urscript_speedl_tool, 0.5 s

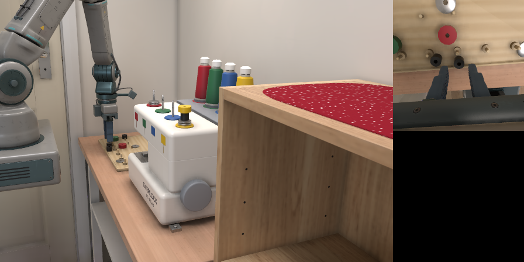R -296 401 1321, 0 100 0, 40 0 -92, 30. Camera 1160, 0 27 96, 100 -2 0

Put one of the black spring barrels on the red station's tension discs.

speedl(in_tool([0.001, -0.001, 0.012, 0.00, 0.00, 0.00]), a=5)
rq_move(186)
